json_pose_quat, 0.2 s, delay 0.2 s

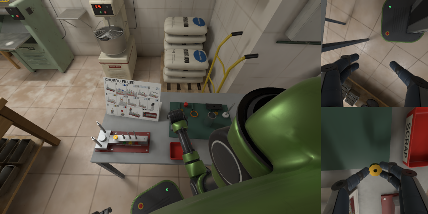R 436 -315 893, -5 1 -100, -88 48 5, 21, tips 0 -19 145, 12 19 146, -12 18 146. L 138 216 893, 27 -2 -96, -96 7 -27, 70, tips 0 44 145, 12 -43 147, -12 -43 147. Base. Head -28 54. Camera 95 -34 1731, 51 -27 -81, -47 -88 0
{"right": {"position": [0.436, -0.315, 0.893], "rotation": [0.018, 0.509, -0.860, -0.016], "gripper": 0.021, "thumb": [0.000, -0.019, 0.145], "index": [0.012, 0.019, 0.146], "middle": [-0.012, 0.018, 0.146]}, "left": {"position": [0.138, 0.216, 0.893], "rotation": [0.094, -0.673, 0.726, -0.101], "gripper": 0.070, "thumb": [0.000, 0.044, 0.145], "index": [0.012, -0.043, 0.147], "middle": [-0.012, -0.043, 0.147]}, "base": [0.000, 0.000, 0.000], "head": [-0.487, 0.949]}

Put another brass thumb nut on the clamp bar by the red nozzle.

{"right": {"position": [0.445, -0.193, 0.927], "rotation": [0.020, 0.655, -0.755, -0.016], "gripper": 0.006, "thumb": [0.000, -0.011, 0.142], "index": [0.012, 0.012, 0.144], "middle": [-0.012, 0.010, 0.144]}, "left": {"rotation": [0.093, -0.673, 0.726, -0.101]}}
